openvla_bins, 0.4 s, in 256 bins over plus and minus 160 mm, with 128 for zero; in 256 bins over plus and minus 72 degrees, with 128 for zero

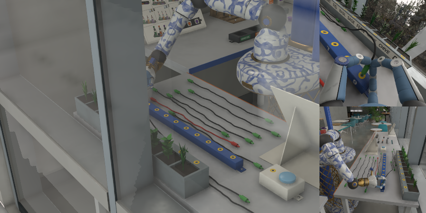R -101 -66 2134, -37 61 -70, -91 -11 39, 2, tips 0 -13 134, 0 2 133, -10 7 132. Base. Camera 1013, -5 -88 -47

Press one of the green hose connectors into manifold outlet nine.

132 125 134 128 128 127 0 128 130 126 125 126 124 131 126 125 128 128 128
